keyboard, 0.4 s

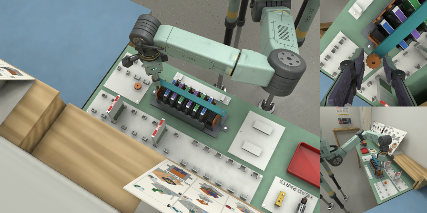R -103 1004 533, 0 100 0, 23 0 -97, 32. Base. Camera 1146, -8 92 39, 100 9 0

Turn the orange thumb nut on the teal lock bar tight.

> q24 x32
